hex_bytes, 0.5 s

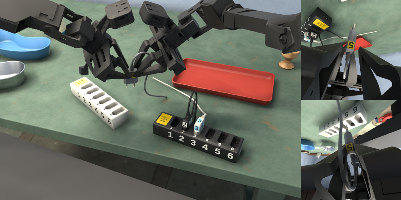R -40 390 597, -77 63 -9, 27 19 -94, 13. L -61 384 592, 58 75 32, -27 -19 94, 29. Camera 1322, -1 62 78, 100 2 0

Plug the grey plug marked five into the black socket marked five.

8999CC5515D87EA621F4B7847656308C18AB8E5903
